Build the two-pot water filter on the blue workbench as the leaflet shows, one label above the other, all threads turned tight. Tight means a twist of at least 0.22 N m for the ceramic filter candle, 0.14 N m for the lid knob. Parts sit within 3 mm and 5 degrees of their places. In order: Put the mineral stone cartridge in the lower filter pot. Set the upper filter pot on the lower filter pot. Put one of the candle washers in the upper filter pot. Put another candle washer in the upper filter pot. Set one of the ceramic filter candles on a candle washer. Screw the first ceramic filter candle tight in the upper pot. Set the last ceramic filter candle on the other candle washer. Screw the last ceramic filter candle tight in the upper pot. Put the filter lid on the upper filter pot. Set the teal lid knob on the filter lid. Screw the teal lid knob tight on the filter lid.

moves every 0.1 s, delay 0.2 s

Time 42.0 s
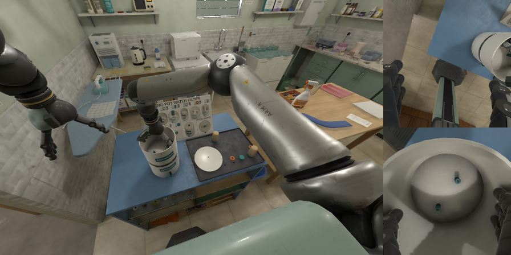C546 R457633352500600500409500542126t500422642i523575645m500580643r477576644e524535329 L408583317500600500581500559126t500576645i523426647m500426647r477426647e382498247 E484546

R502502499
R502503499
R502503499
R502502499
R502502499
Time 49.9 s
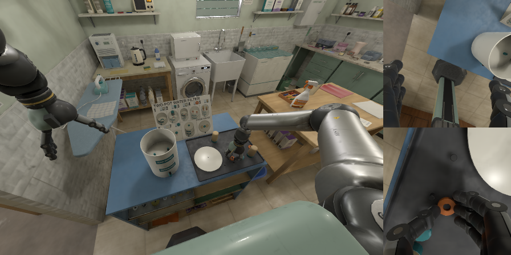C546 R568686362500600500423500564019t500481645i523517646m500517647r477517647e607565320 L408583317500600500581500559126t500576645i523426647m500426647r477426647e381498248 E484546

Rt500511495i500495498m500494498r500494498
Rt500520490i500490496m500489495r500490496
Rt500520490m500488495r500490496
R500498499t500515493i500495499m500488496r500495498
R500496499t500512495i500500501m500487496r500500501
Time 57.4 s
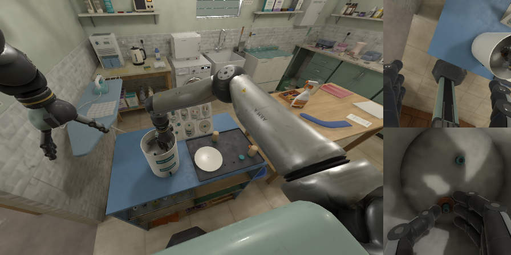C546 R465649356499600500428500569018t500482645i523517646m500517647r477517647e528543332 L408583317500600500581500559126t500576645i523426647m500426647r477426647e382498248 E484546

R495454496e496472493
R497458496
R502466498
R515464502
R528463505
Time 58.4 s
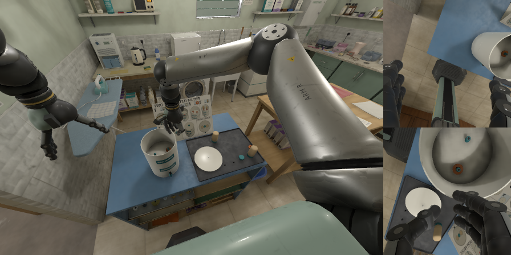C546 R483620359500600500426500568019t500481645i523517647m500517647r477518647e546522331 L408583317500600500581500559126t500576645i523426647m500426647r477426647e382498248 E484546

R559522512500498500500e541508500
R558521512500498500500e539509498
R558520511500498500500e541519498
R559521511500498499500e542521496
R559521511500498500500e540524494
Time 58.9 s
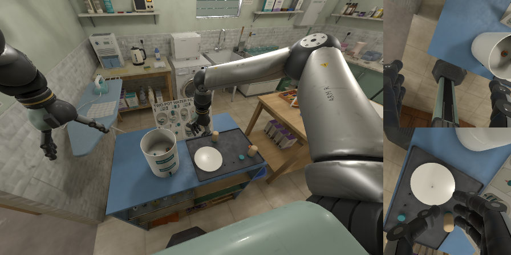C546 R515632367499600500424500565019t500481645i523517647m500517647r477518647e571526332 L408583317500600500581500559126t500576645i523426647m500426647r477426647e381498248 E484546

R559521512500498500500e537522492
R558521512500498499500e530518491
R558521512501498499500e529521490
R557521511501498500500
R557521511500498500500e522520490
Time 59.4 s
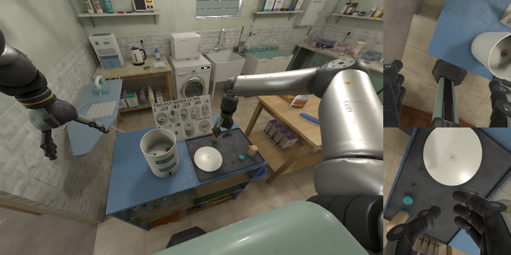C546 R547644374500600500421500562019t500481645i523517647m500517647r477518647e593538327 L408583317500600500581500559126t500576645i523426647m500426647r477426647e381498248 E484546

R558521512500498499500e518518491
R558520512500498499500
R558520512501498500500e512518493
R557520511501498500500e508519495
R555522511500498500500e500521500
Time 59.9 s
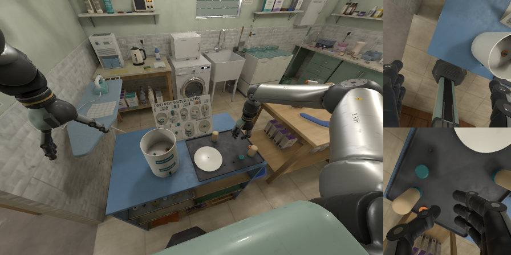C546 R579656381500600499419500559019t500481645i523517647m500517647r477518647e605548321 L408583317500600500581500559126t500576645i523426647m500426647r477426647e381498248 E484546

R544527510501498500500e494523504
R532532506501498499500e489524506
R516527503
R503519500
R498508499
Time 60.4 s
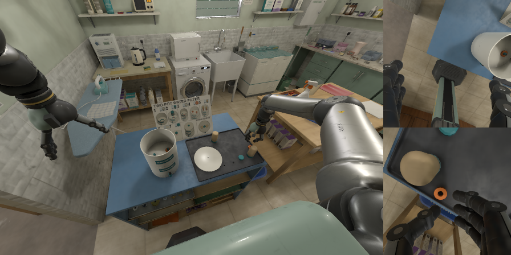C546 R603672386500600500417500556019t500481645i523517647m500517647r477517647e606559321 L408583317500600500581500559126t500576645i523426647m500426647r477426647e381498248 E484546

hold
hold
hold
hold
hold
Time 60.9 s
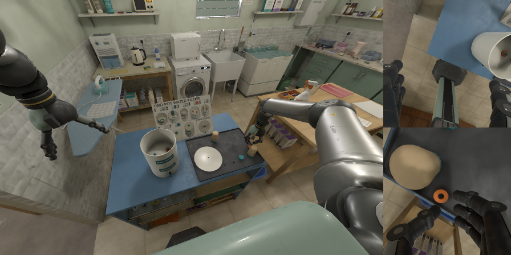C546 R603675386500600500417500556019t500481645i523517647m500517647r477518647e604563322 L408583317500600500581500559126t500576645i523426647m500426647r477426647e381498248 E484546

hold
R498498498
hold
hold
hold
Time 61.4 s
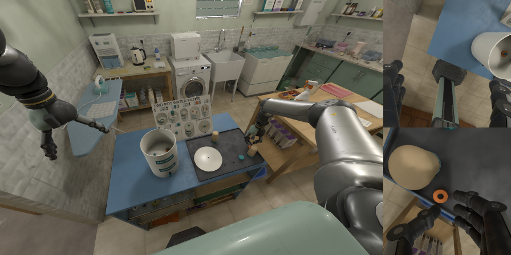C546 R603675386500600500417500556019t500481645i523517647m500517647r477518647e604563322 L408583317500600500581500559126t500576645i523426647m500426647r477426647e381498248 E484546

R496509500
R494519502
R496520501
R498516499
R500509499
R500502498
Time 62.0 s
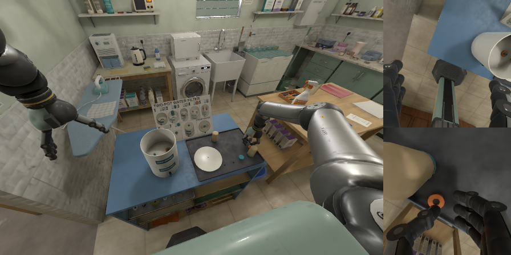C546 R602682387500600500417500556019t500481645i523517647m500517647r477518647e600568324 L408583317500600500581500559126t500576645i523426647m500426647r477426647e381498248 E484546

hold
hold
hold
R500501499
R500503499500501500500
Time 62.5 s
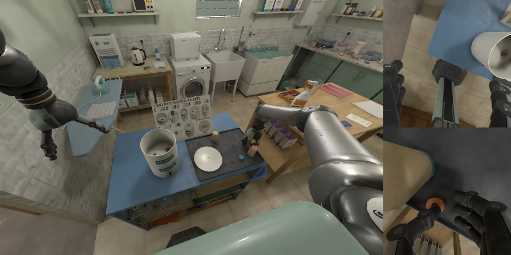C546 R602685387500600500417500556019t500481645i523517647m500517647r477518647e599570324 L408583317500600500581500559126t500576645i523426647m500426647r477426647e381498248 E484546

R500503499
R499503498
R499504498
R499504498
R499498498
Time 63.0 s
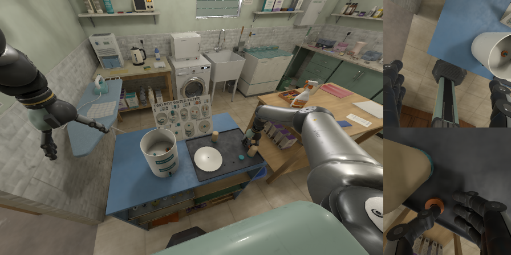C546 R602687387500600500418500557019t500481645i523517647m500517647r477518647e598571324 L408583317500600500581500559126t500576645i523426647m500426647r477426647e381498248 E484546

hold
hold
R500499499
hold
hold
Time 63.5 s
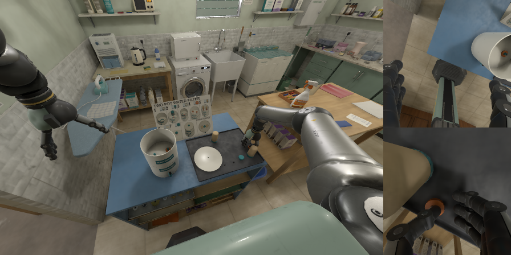C546 R602687387500600500418500557018t500481645i523517647m500517647r477518647e598572324 L408583317500600500581500559126t500576645i523426647m500426647r477426647e381498248 E484546

R495499502
R490499505t500499501
R487499506
R488498506
R494497502
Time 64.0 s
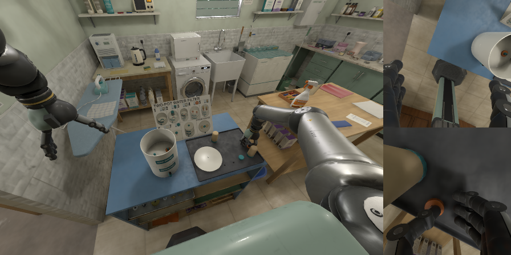C546 R599687389500600500418500557019t500481645i523517647m500517647r477518647e595572325 L408583317500600500581500559126t500576645i523426647m500426647r477426647e381498248 E484546

R500495498
R504491495500499500500
R506489494t500500499
R509492492
R509497491
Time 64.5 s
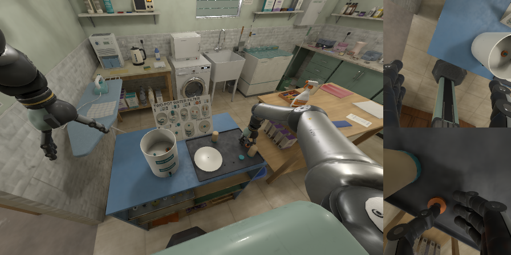C546 R598685390500600500417500556019t500480646i523517647m500517647r477518647e594571326 L408583317500600500581500559126t500576645i523426647m500426647r477426647e381498248 E484546

R506499494
hold
hold
hold
hold
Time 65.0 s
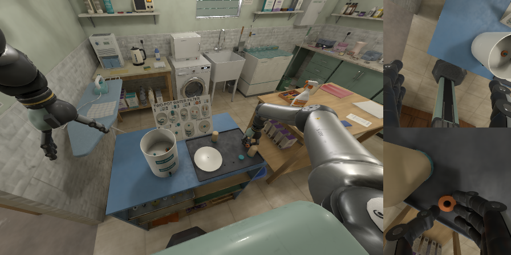C546 R601684387500600500417500556019t500480645i523517647m500517647r477518647e599569324 L408583317500600500581500559126t500576645i523426647m500426647r477426647e381498248 E484546

hold
R500498498
hold
R500499498
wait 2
R500500499
R500502499
R499504499
